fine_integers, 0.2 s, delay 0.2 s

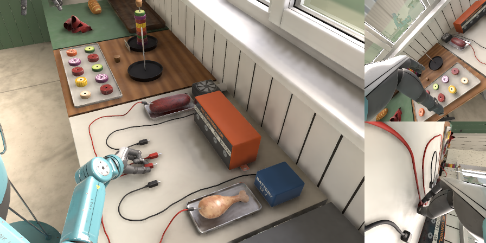R 561 -138 13, 77 -8 -63, 11 99 0, 3, tips 15 34 125, 16 60 126, 6 44 74. L 398 405 336, 0 0 -100, -100 0 0, 96, tips 15 12 123, 21 -106 124, 4 -106 125. Base. Camera 410 -749 731, 31 69 -65, 91 -41 0
56088,-13760,1326,1231,22537,-561,295,1489,3371,12488,1552,5973,12614,613,4360,7429,39769,40466,33598,-22216,22212,-2,9600,1515,1196,12310,2120,-10565,12425,411,-10618,12530,0,0,0

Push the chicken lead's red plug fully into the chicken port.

56340,-13715,1967,1232,22536,-564,0,1693,4674,11983,1750,4759,12106,616,4375,6994,39777,40471,33604,-22221,22205,-5,9600,1514,1196,12310,2120,-10565,12425,411,-10618,12530,8,-16,-1
